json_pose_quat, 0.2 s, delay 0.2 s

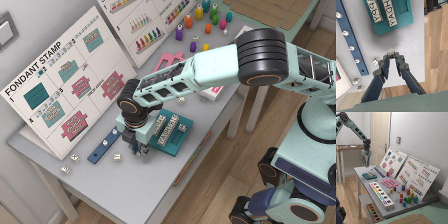R 453 312 87, 0 2 -100, -100 -8 0, 18. Base. Camera 75 722 1156, 30 -45 -84, -83 -55 0
{"arm": {"position": [0.453, 0.312, 0.087], "rotation": [0.008, -0.735, 0.678, 0.005], "gripper": 0.018}, "base": [0.000, 0.000, 0.000]}

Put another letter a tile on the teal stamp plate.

{"arm": {"position": [0.421, 0.214, 0.087], "rotation": [0.003, -0.746, 0.666, 0.004], "gripper": 0.012}}
